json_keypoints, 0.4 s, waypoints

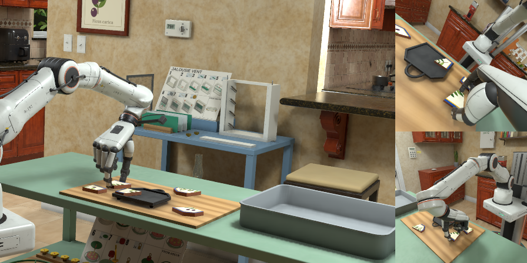R 617 144 33, -1 0 -100, -95 -30 1, 31, tips 21 30 177, 21 103 178, 9 61 101, -14 57 90, -30 56 82. Base. Camera -643 -1550 569, 68 71 -17, 73 -68 6
{"arm": {"points": [618.3, 143.2, 153.5, 641.0, 151.4, 33.2, 592.0, 135.8, 33.8], "thumb": [21.4, 29.5, 176.7], "index": [21.4, 103.2, 177.8], "middle": [9.0, 61.4, 101.4], "ring": [-14.0, 57.1, 90.4], "little": [-30.0, 55.7, 81.8]}, "base": [0.0, 0.0, 0.000]}

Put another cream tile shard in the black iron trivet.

{"arm": {"points": [617.3, 140.3, 181.1, 632.2, 147.0, 60.8, 598.8, 134.1, 61.3], "thumb": [22.8, 47.4, 173.3], "index": [23.6, 85.4, 174.0], "middle": [9.0, 61.3, 94.8], "ring": [-13.9, 58.1, 84.2], "little": [-29.4, 57.1, 76.6]}, "base": [-0.2, 0.0, 0.000]}
